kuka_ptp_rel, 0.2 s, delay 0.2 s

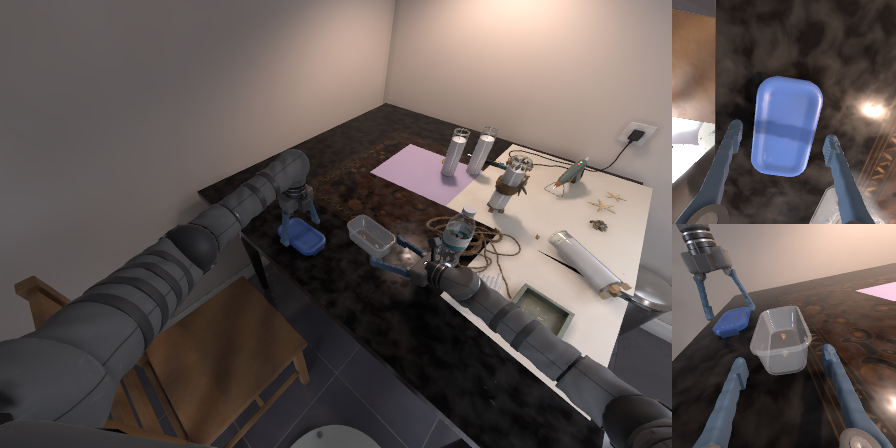R joints 28 36 -51 85 -82 17 -65, 633 -89 791, 63 71 -31, 75 -66 0, 114. L joints 61 15 -52 50 88 -114 116, 676 200 804, -1 0 -100, 81 -58 -1, 124. Camera 101 10 1429, 70 9 -71, 12 -99 0

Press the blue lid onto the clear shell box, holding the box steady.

R: PTP_REL {A1 0.28, A2 -0.61, A3 0.00, A4 -0.72, A5 0.07, A6 0.16, A7 -0.37}
R: GRIP(100.0)
L: PTP_REL {A1 -0.10, A2 -0.16, A3 0.00, A4 -0.42, A5 -0.35, A6 0.48, A7 -0.42}
L: GRIP(114.0)
